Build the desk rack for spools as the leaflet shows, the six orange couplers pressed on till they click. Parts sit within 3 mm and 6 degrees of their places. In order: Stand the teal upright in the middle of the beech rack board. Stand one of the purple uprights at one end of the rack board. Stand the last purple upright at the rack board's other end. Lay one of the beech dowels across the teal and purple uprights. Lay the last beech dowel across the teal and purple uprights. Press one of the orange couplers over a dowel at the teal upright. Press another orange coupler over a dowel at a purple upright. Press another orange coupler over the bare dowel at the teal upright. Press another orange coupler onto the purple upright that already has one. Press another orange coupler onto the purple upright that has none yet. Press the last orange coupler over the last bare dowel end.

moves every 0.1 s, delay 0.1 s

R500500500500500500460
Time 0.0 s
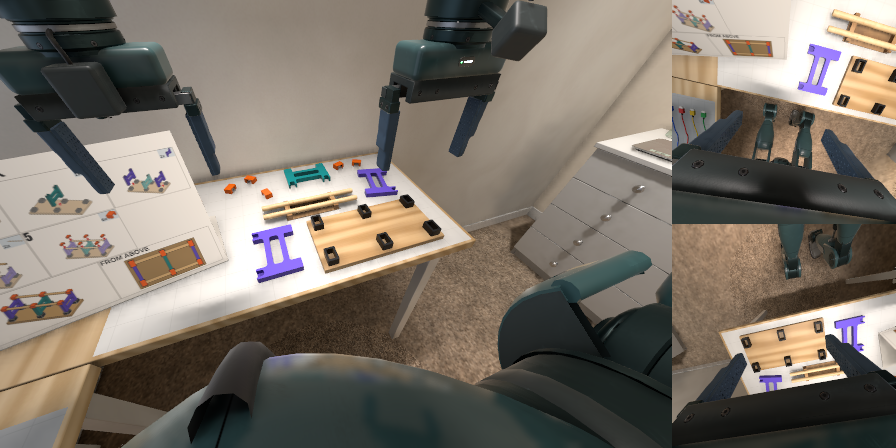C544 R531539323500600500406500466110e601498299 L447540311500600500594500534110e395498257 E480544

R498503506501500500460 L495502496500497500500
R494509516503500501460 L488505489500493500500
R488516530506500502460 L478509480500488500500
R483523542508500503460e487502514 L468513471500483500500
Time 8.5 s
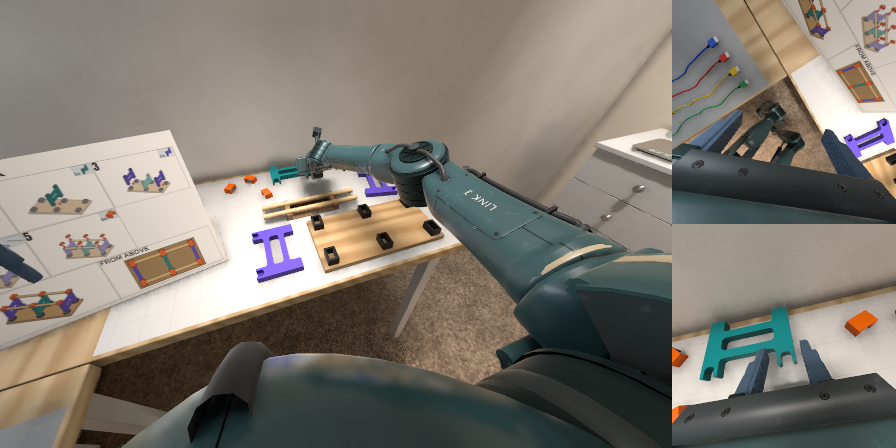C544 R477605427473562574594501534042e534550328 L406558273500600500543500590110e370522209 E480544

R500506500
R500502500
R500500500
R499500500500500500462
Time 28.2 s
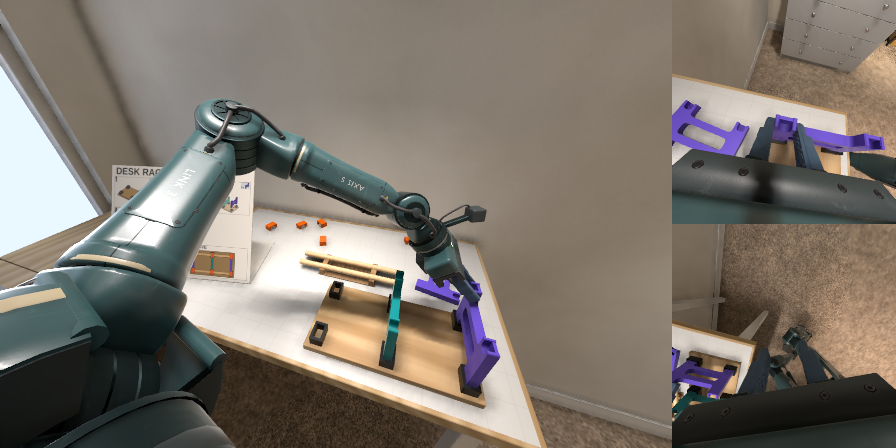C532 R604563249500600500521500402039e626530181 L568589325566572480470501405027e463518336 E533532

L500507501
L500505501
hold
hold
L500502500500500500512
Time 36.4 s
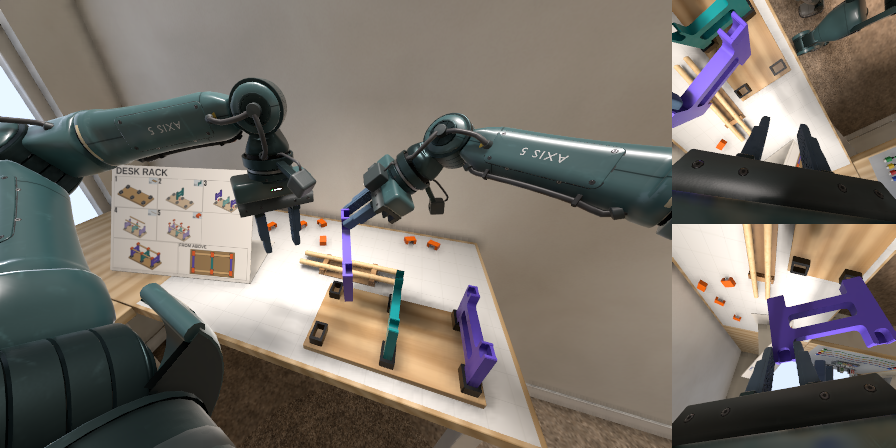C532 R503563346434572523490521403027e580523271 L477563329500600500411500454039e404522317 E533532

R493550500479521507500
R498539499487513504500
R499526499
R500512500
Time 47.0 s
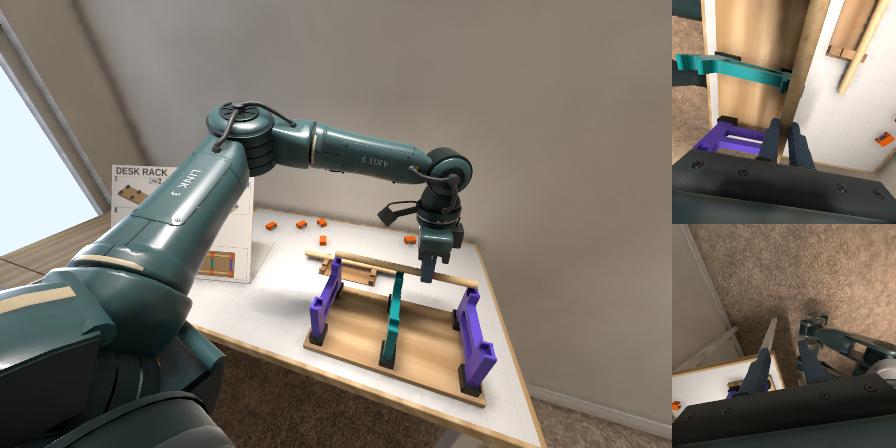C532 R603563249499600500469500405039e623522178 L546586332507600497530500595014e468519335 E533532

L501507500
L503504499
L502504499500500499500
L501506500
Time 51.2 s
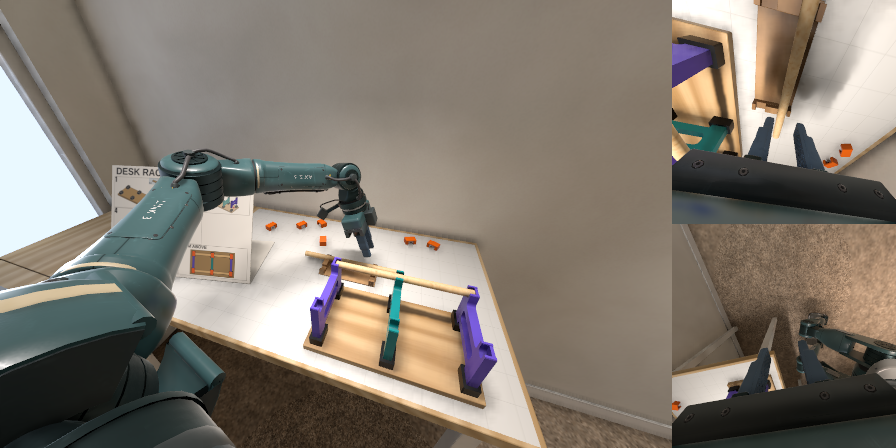C532 R604563249499600500469500405039e623522178 L523600370532594489532500595029e441536339 E533532

L499518499500499500500
L498525498
L499526498500500500496
L499522499
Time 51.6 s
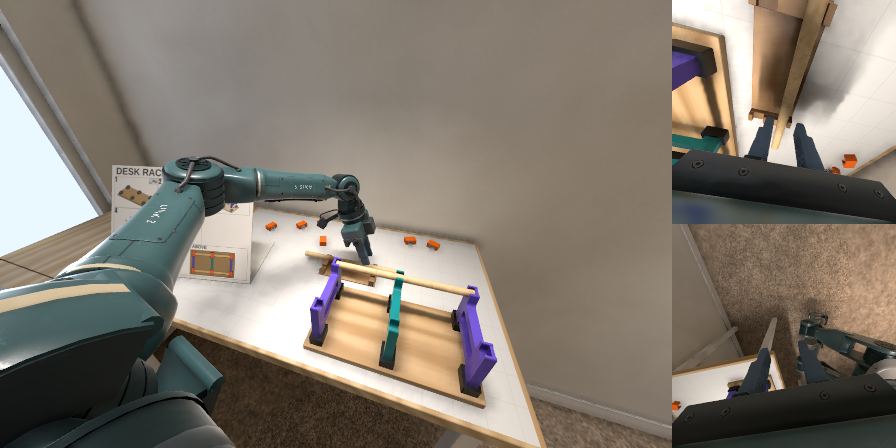C532 R604563249499600500469500405039e623522178 L522610369532594489531500595025e441540339 E533532

L500515500
L500507500
L500502500
hold
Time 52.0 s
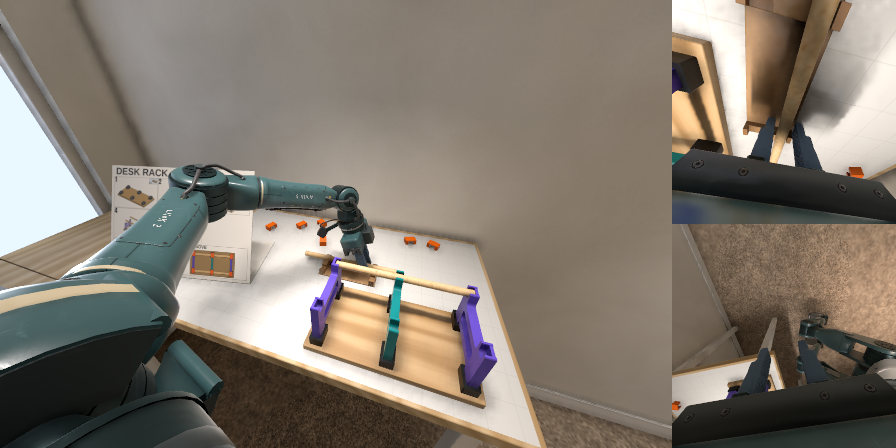C532 R604563249499600500469500405039e623522178 L522614369532594489531500595025e442542339 E533532

L500500500500500500475
hold
hold
hold
hold
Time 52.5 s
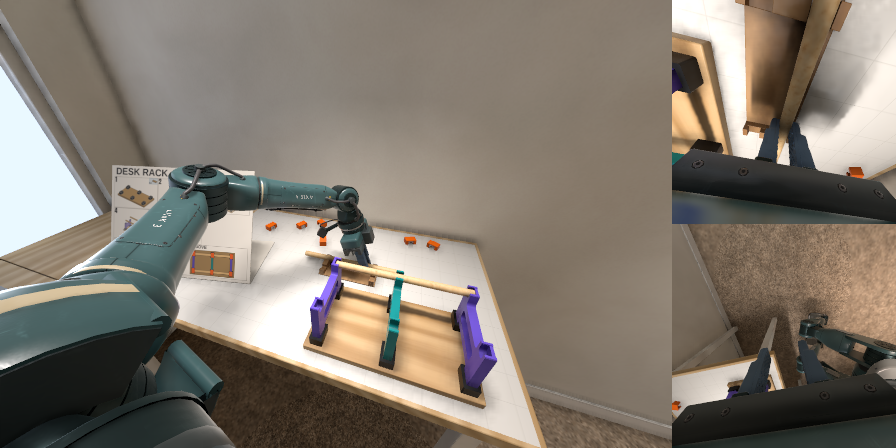C532 R604563249499600500469500405039e623522178 L522614369532594489531500595014e442542339 E533532

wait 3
L500488500
L500475499
L501460494
L502450486e492476496
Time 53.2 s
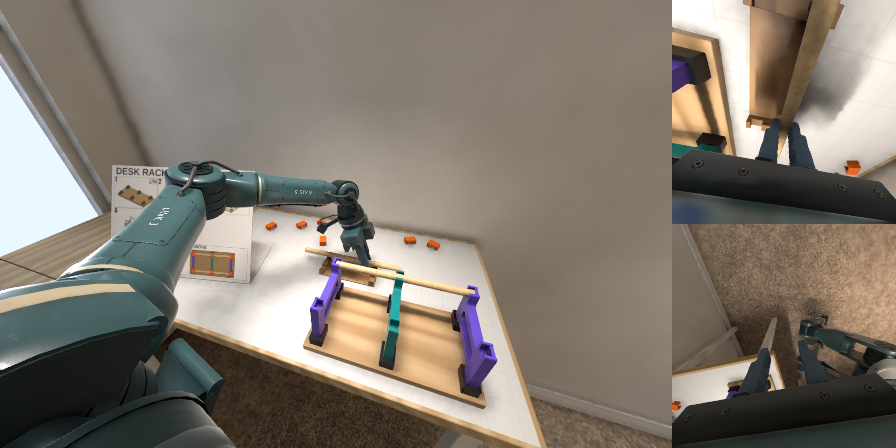C532 R604563249499600500469500405039e623522178 L522608369532594489531500595014e441540339 E533532

L505451474e492475495
L508457462e491478494
L510468452500500500500
L511477447
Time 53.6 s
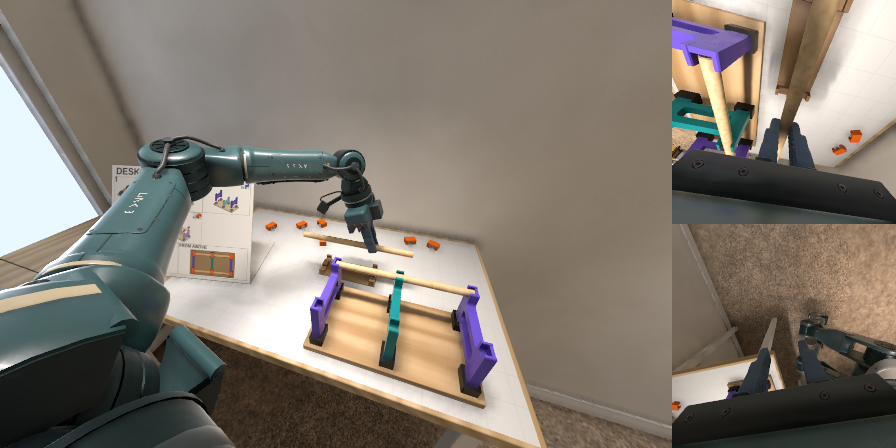C532 R604563249499600500469500405039e623522178 L525586356532594490531500595014e436528336 E533532

L512485444
L513491443
L513495441
L513497441e517484499
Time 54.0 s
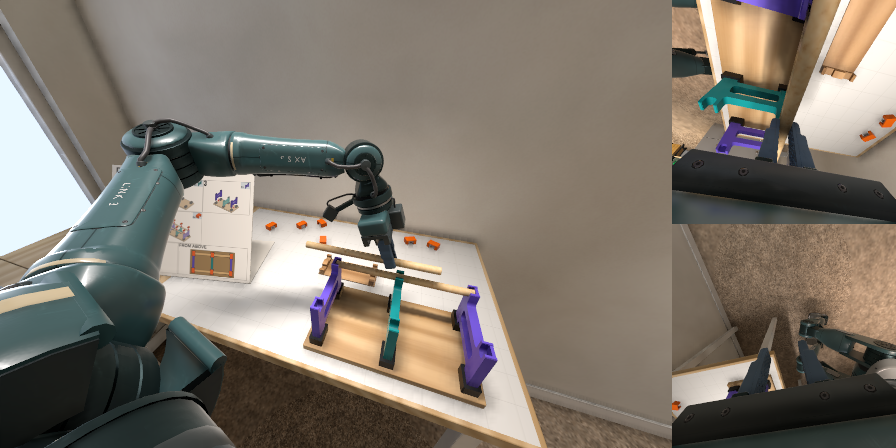C532 R604563249499600500469500405039e623522178 L531580331533594490531500595014e439523336 E533532

L512499444
L511503449
L508509463
L504512480500500500500
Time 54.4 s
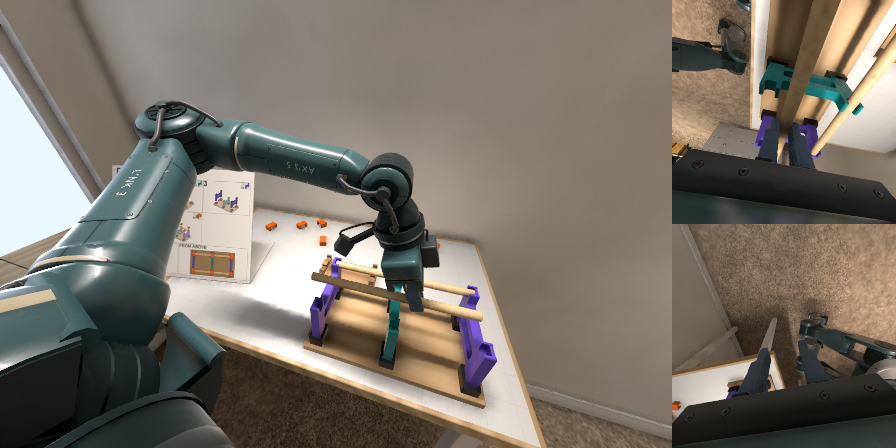C532 R603563249499600500469500405039e623522178 L536580307533594490531500595014e448517336 E533532

L501509492
hold
hold
hold
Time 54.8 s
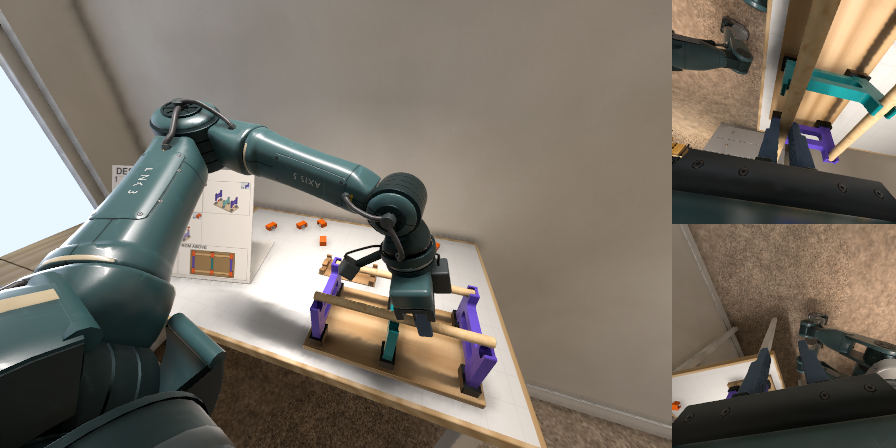C532 R604563249499600500469500405039e623522178 L537583304533594490531500595014e450518336 E533532

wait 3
L500502500500500502500
L500505500500500503500
L500508500
L500509500501500501500
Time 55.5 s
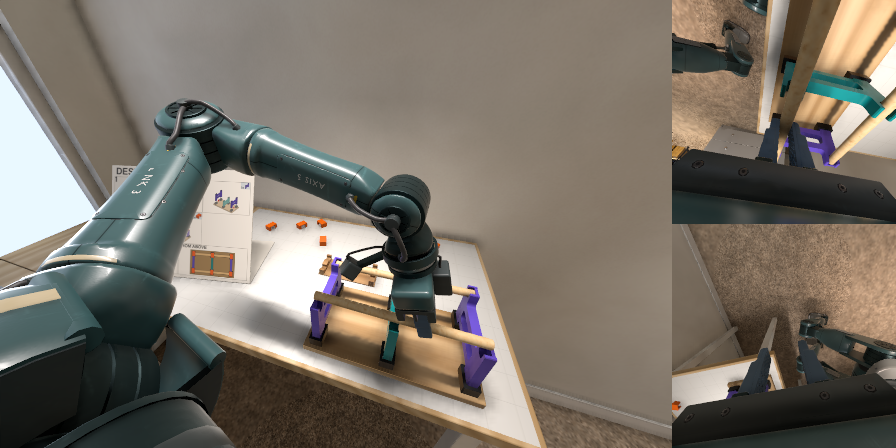C532 R603563249499600500469500405039e623522178 L537585304530595489531501595014e451518336 E533532

L502507499
L503504499
L502504500
L500505500499500499500
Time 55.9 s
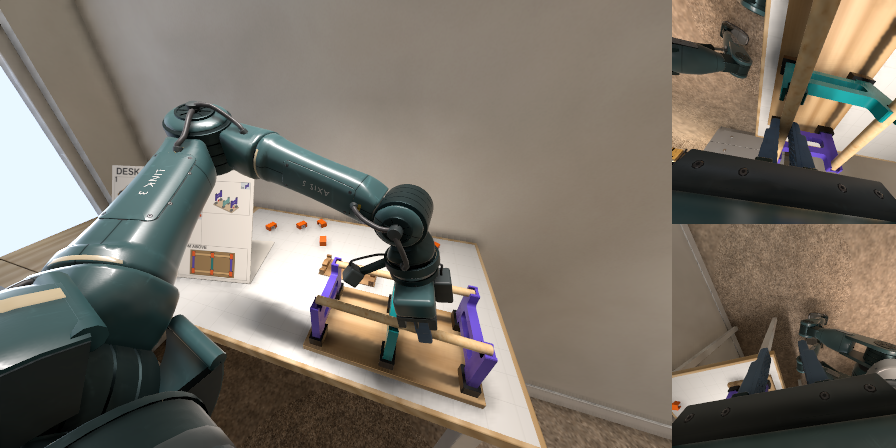C532 R603563249499600500469500405039e623522178 L537588304530595490531500595014e453519336 E533532

L499506500499499498500
L499506500499499498500
L499505501
L500503501500500499500
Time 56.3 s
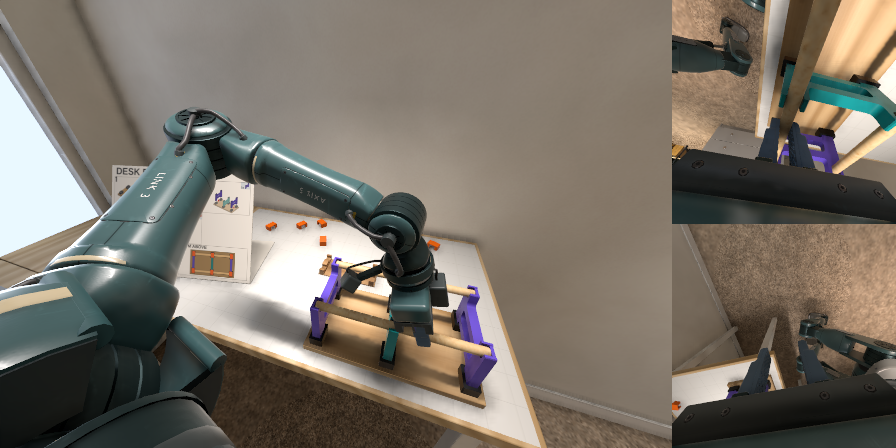C532 R604563249499600500469500405039e623522178 L537590303532594489530501595014e452521337 E533532

hold
hold
hold
L500501500500500500510
hold
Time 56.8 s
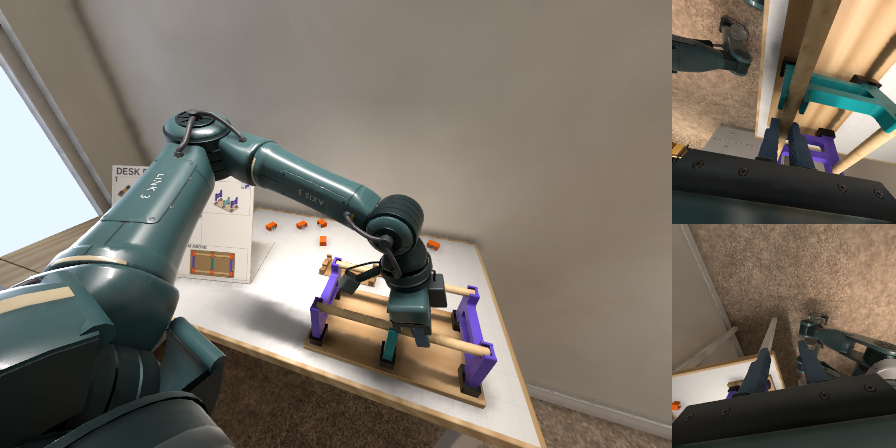C532 R604563249499600500469500405039e623522178 L537591304533594489531500595014e451521337 E533532

hold
hold
hold
hold
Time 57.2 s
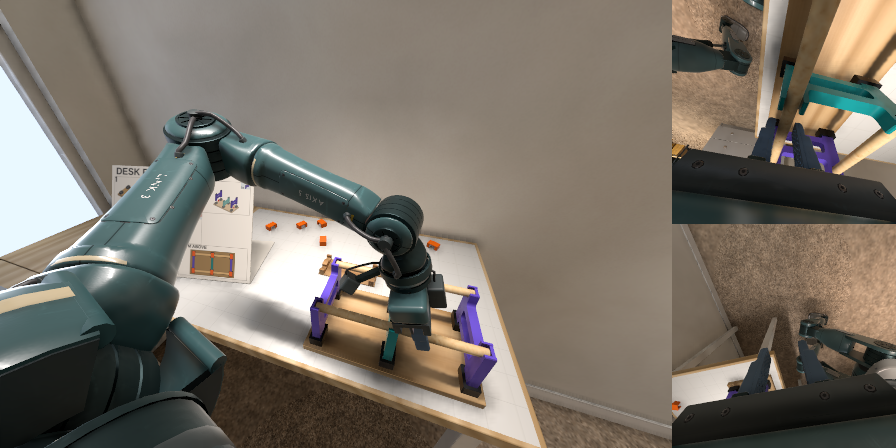C532 R604563249499600500469500405039e623522178 L537591304533594489531501595024e451521337 E533532

hold
L493490501
L484481503500499501500e479490495
L467478506500498501500e461493492
L451479510500496502526e443500488
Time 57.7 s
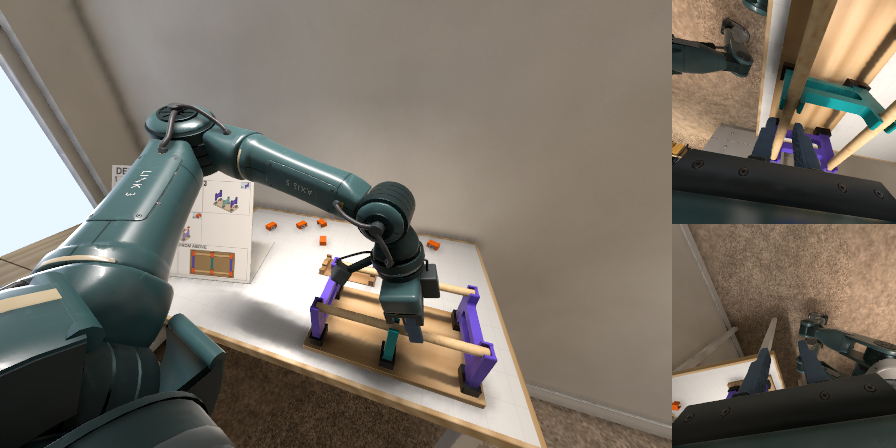C532 R603563249499600500469500405039e623522178 L529584305532594490529501596024e441519335 E533532

L445481517500496502500e436509483
L446484525500496502500e436517479
L455486537500496502500e448519479
L465488548500496502500
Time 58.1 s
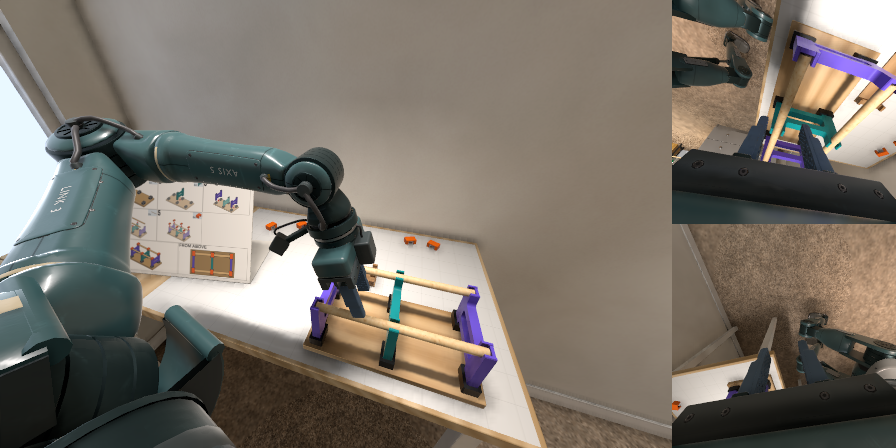C532 R604563249499600500469500405039e623522178 L509577314531595492523501597048e420523329 E533532

L474490556500496503500
L479491561500495503500
L485492561500495502500
L488492563501496502500
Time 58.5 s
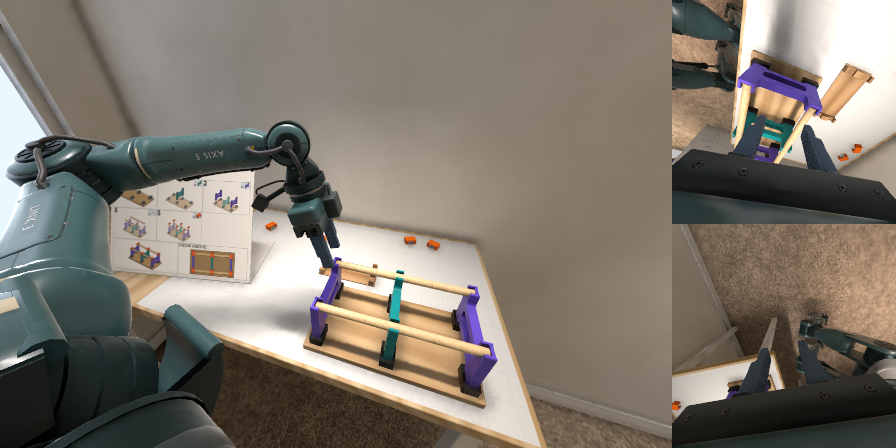C532 R604563249499600500469500405039e623522178 L498573338529596493517502599050e410529324 E533532

L491494564501496502500e516492509
L493495565501495502500e520491511
L494498566501495502500e525492513
L494504565501495502500e528495514
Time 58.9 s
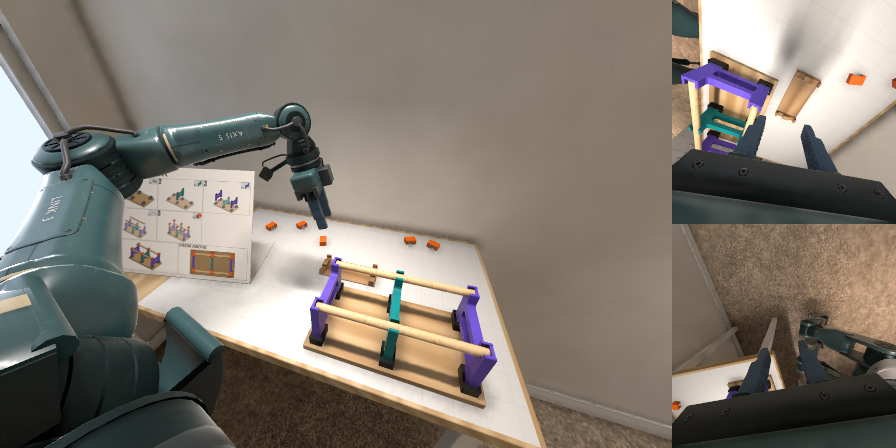C532 R604563249500600500469500405039e623522178 L494570369526596496510502600050e418526328 E533532

L494511563501495502500e531500515
L495519560501496502500e536503516
L496532554502496501500
L497544545502495501500
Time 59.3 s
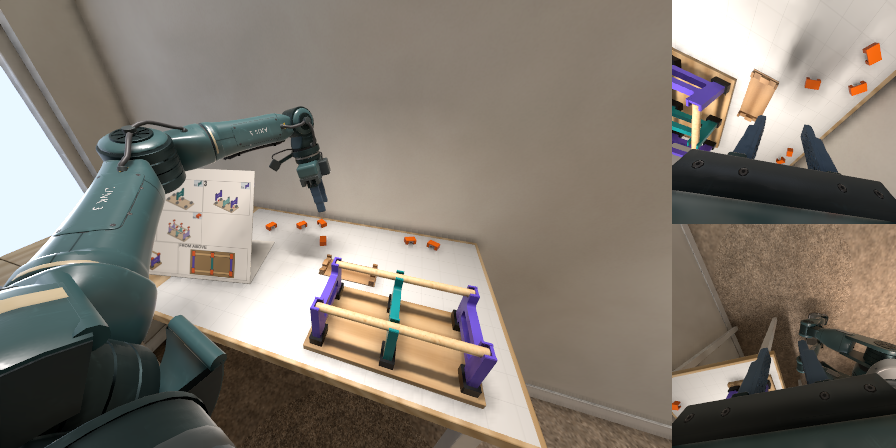C532 R603563249499600500469500405039e623522178 L491578394525597498503502600050e432528335 E533532

L497553531502495502500
L499555518502496502500
L500546509501497501500
L500530503
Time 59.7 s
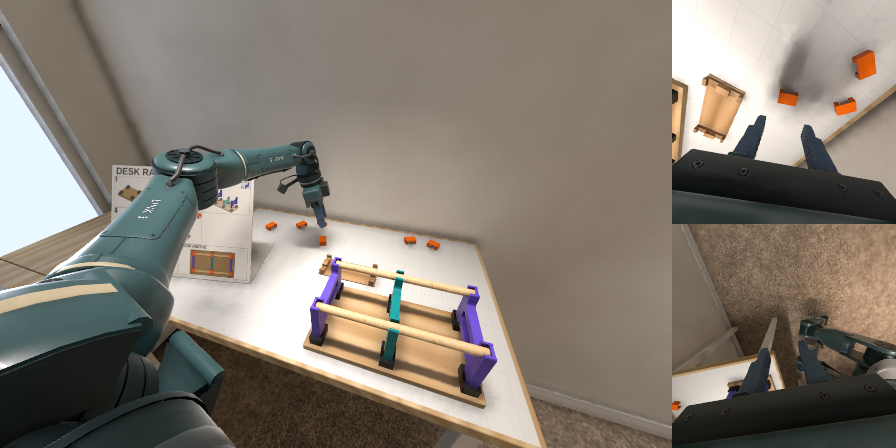C532 R604563249499600500469500405039e623522178 L490598403523597500498500600050e439535338 E533532

L500515500501499500500
hold
hold
hold
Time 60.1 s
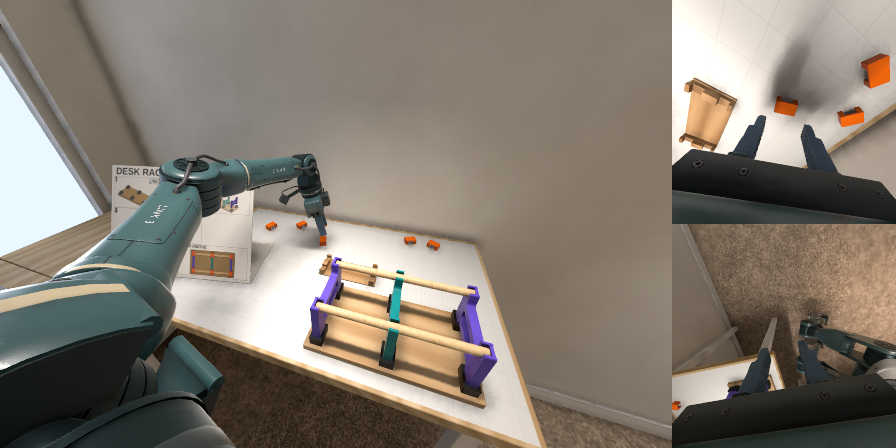C532 R604563249499600500469500405039e623522178 L490604403523597501497500600050e440539339 E533532

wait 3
L498507500
L497515500
L497521500500499500500
L499521500500499500495
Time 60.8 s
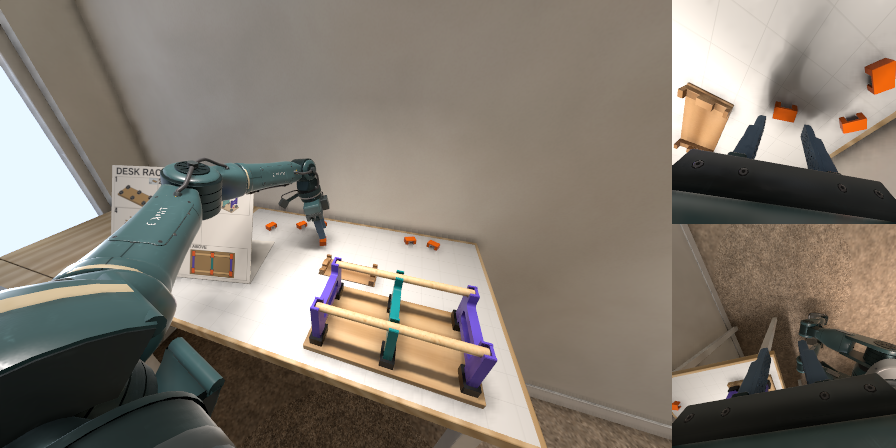C532 R604563249499600500469500405039e623522178 L489609403523597501496500600050e439541339 E533532

L499517500
L500512500
L500506500
L501502500
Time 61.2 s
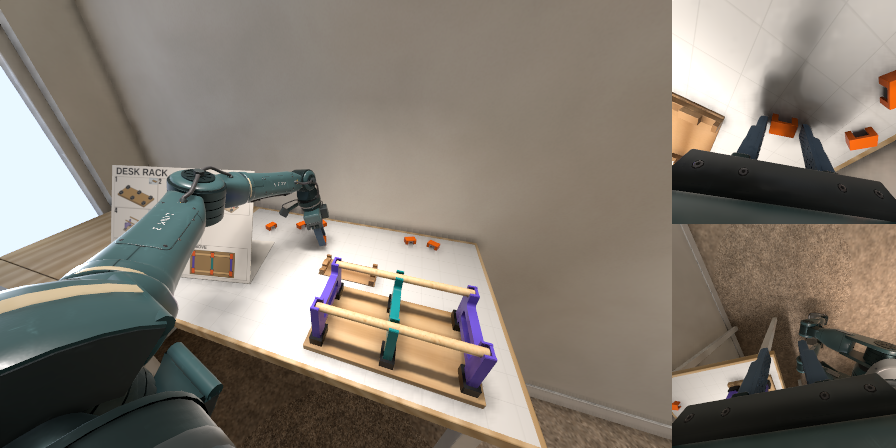C532 R604563249499600500469500405039e623522178 L489615403523597501496500600045e440544339 E533532

hold
L500500500500500500460
L500500500500500500460
L500500500500500500460
L500500500500500500465
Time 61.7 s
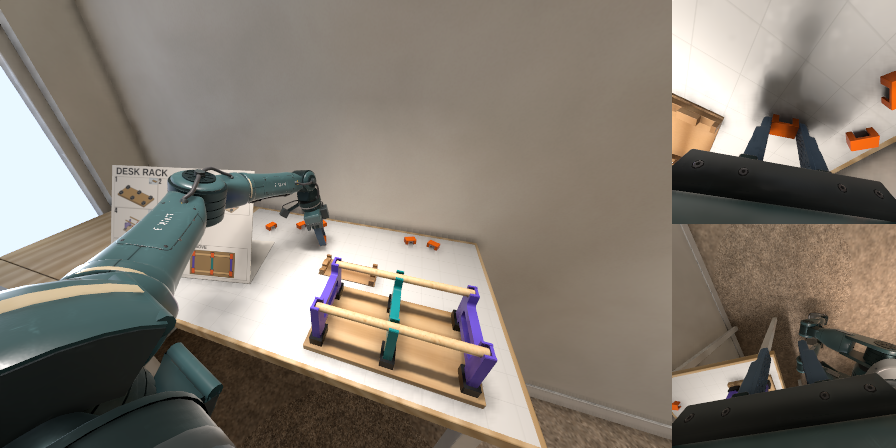C532 R604563249499600500469500405039e623522178 L489615403523597501496500600035e440544339 E533532

hold
hold
L500489500
L500477499500501500500
L502463493500503500500e493479498
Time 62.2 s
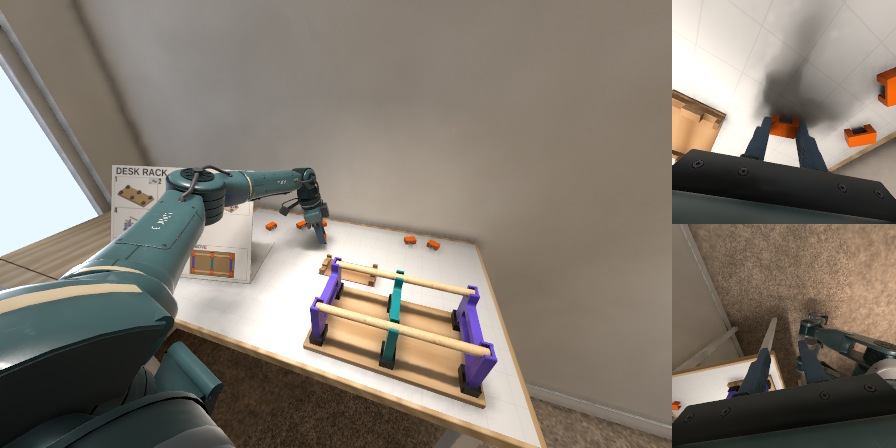C532 R604563249499600500469500405039e623522178 L489612403523597501496500600034e440543339 E533532

L505455485499504501500
L510454473499505501500
L513461462500505500500
L516469455500505500500
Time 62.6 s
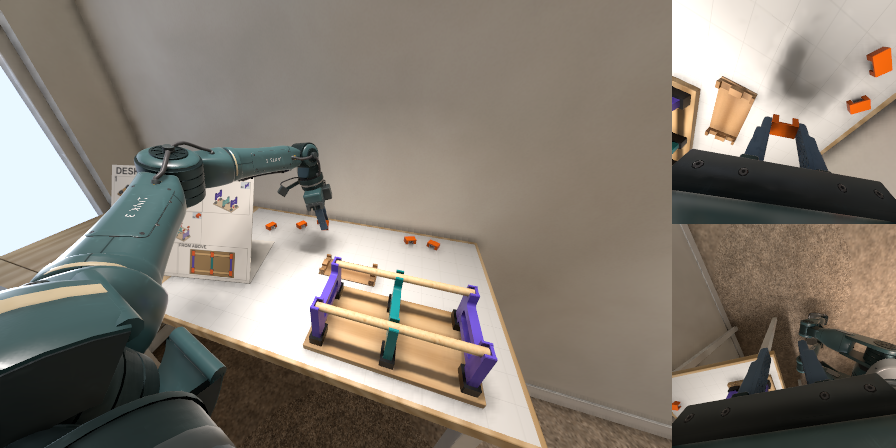C532 R604563249499600500469500405039e623522178 L493591392522598500503499600034e432531336 E533532

L518476452499505500500
L520482448499505500500
L520487446499506500500
L520490447500506500500
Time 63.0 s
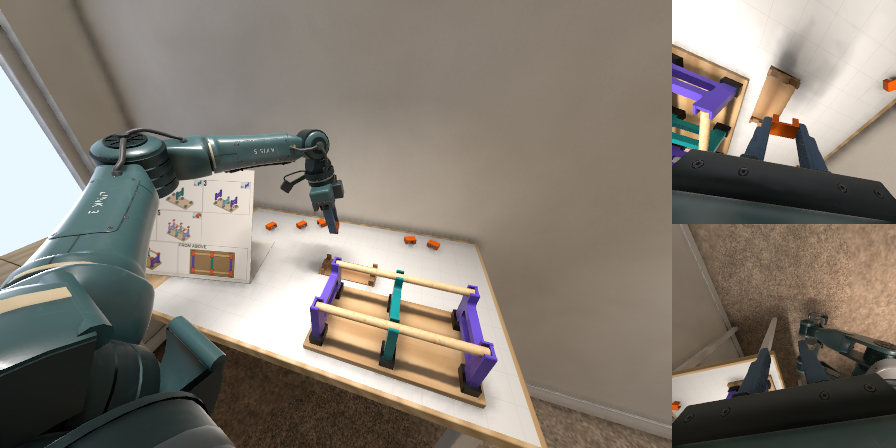C532 R604563249499600500469500405039e623522178 L500583373522598498510499600034e426528333 E533532

L521492446500505500500e498491497
L520494447499505500500e501490498
L520496446499505500500e506491500
L521497446499505500500e510491502
